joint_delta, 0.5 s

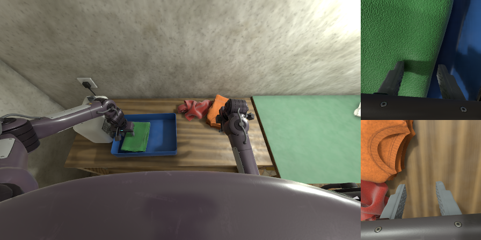R joints -5 4 -7 111 14 -97 -96, 444 -210 152, 14 0 -99, -99 0 -14, 44. L joints 55 48 -91 73 -57 -16 112, 457 321 19, 0 3 -100, -2 100 3, 50. Torso joints 845. Base. Head 0 60. Camera 122 1 779, 50 0 -87, 0 -100 0

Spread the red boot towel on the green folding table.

L523533520562449488530500 B500500500 E500500
